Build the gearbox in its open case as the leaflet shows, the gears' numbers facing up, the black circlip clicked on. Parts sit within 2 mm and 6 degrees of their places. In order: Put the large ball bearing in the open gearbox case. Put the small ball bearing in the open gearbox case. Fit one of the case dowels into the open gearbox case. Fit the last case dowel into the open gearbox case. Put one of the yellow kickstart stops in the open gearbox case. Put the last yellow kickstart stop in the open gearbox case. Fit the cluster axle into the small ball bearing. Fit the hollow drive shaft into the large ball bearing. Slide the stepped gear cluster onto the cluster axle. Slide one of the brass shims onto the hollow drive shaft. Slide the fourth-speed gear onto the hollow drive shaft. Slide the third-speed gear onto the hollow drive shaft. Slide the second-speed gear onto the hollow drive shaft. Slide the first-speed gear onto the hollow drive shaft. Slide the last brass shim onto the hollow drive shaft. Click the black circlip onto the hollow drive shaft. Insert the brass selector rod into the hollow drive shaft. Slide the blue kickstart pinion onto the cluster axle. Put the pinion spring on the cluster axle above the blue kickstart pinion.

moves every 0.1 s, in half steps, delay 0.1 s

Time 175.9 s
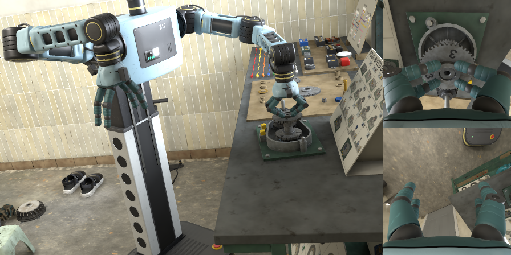C522 R436589517500600500563500578112t519434631i519566631m481566631r481434631e369541554 L556643594500600500400500504019t519518607i519483607m481481608r481521608e540579669

L498546504
L498544504
L498536504
L498528504
hold
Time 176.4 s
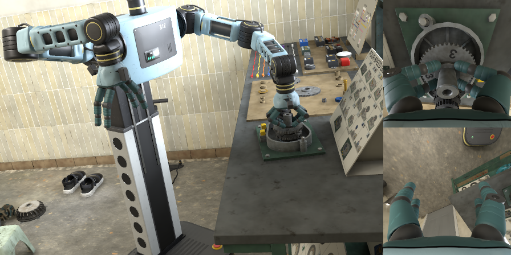C522 R436589517500600500563500578112t519434631i519566631m481566631r481434631e369541554 L555652594500600500400500504019t519518607i519483607m481481608r481521608e539582668

hold
L498498504
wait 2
L498500504t500495497i500508495m500510493r500491495
Lt500501500i500501500m500500501r500500501
Lt500502500i500498500m500498500r500502500
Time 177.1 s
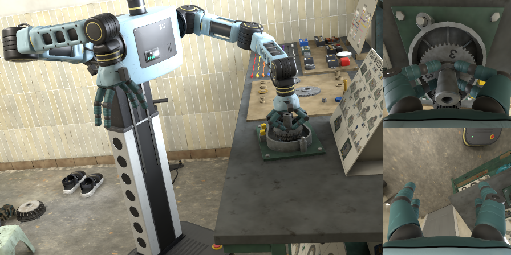C522 R436589517500600500563500578112t519434631i519566631m481566631r481434631e369541554 L555653594500600500400500504020t519519607i519483608m481480608r481521608e538583668

Lt500504500i500496500m500496500r500503501
Lr500502500
hold
hold
Li500499500
Lr500501501
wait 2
L500472503
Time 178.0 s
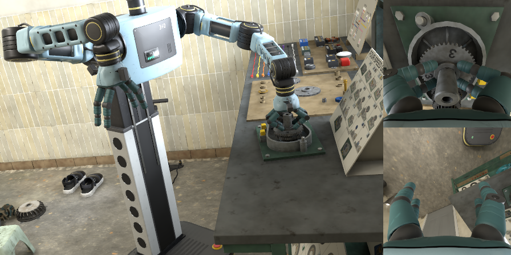C522 R436589517500600500563500578112t519434631i519566631m481566631r481434631e369541554 L555653594500600500400500504028t519523608i519478608m481476608r481524608e538583668

L500442503r500502501
L500404503i500499500r500500499
L500382507t500501501i500498501m500500501r500499500
L504374525500496500500m500499501r500499500
L510384550501492502500t500501501r500500501
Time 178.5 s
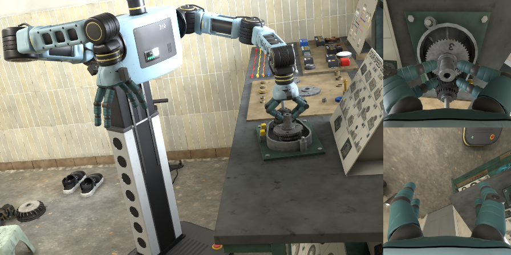C522 R436589517500600500563500578112t519434631i519566631m481566631r481434631e369541554 L555638594500600499400500504030t519523608i519477608m481476608r481524609e542575671

L517426585501488502500t500501501
L522468614501484502500
L524504635501480502500
L527520641501478502500
L525526642501478502500
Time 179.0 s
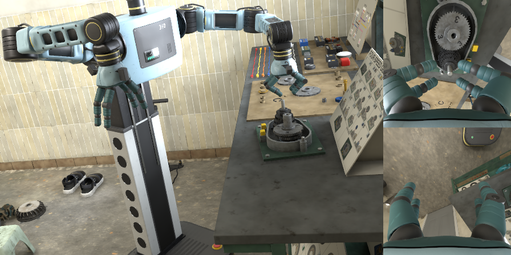C522 R436589517500600500563500578112t519434631i519566631m481566631r481434631e369541554 L559628613501600499400501493031t519524609i519476609m481476609r481524609e548573693

L525528642504478502500
L525530642504478502500
L525530642501478502500
L525530642501478502500
L525530642501478502500
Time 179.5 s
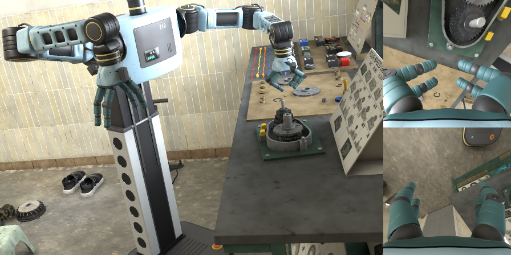C522 R436589517500600500563500578112t519434631i519566631m481566631r481434631e369541554 L565634642501600499402500478031t519524609i519476609m481476609r481524609e545573719

L525530642501478502500
L527528641501478502500
L527528641501478502500
L525528639503480500500
L525528639502480499500
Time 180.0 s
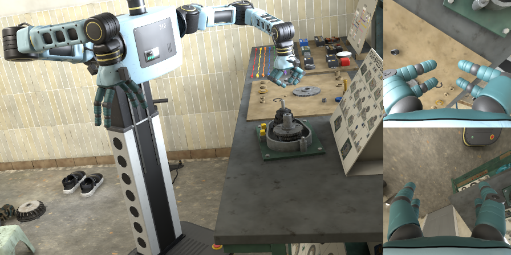C522 R436589518500600500563500578112t519434631i519566631m481566631r481434631e369541554 L571640670500600499407499463031t519524609i519476609m481476609r481524609e535569739

L525528639502478499500
L525528639500478500500
L525528639500478500500
L524528640502480499500
L525528639502478499500
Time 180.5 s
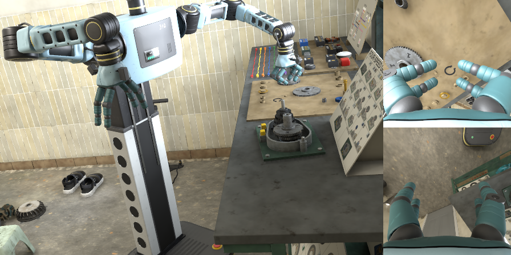C522 R436589518500600500563500578112t519434631i519566631m481566631r481434631e369541554 L576646699500600499414499450031t519524609i519476609m481476609r481524609e525564751

L525526639502478499500e466486528
L525528639502478499500e474494522
L525526639502480499500
L525528639500480500500
L525528639500478500500
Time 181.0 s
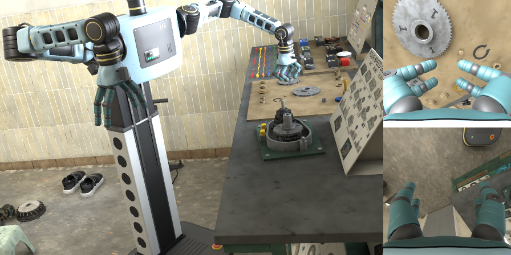C522 R436589518500600500563500578112t519434631i519566631m481566631r481434631e369541554 L582652727500600500422500437031t519524609i519476609m481476609r481524609e520562755

L525528639502478499500
L524528637502478499500
L522526631502480499500
L520520613503484498500
L515516589503486498500
